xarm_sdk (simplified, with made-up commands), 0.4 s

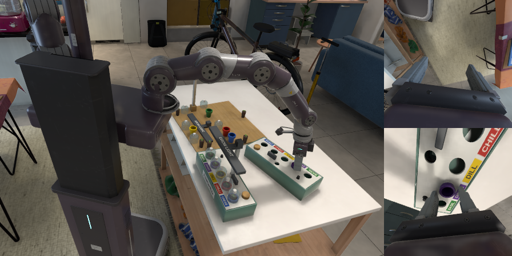R 181 -739 87, -4 -17 -98, 98 -20 0, 49. L 337 461 296, 0 0 -100, 0 100 0, 94. Base. Camera -691 -436 803, 80 14 -58, 21 -97 6
right.set_servo_cartesian([180.7, -738.7, 86.8, -179.9, 10.1, 78.4])
right.set_gripper_position(444)
left.set_servo_cartesian([337.0, 461.5, 295.5, 180.0, -0.1, -180.0])
left.set_gripper_position(850)
base.move(0.0, 0.0, 0.0)

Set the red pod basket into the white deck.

right.set_servo_cartesian([212.1, -690.5, 109.4, -178.1, 8.3, 91.7])
left.set_servo_cartesian([337.0, 461.5, 295.6, 180.0, -0.1, -180.0])
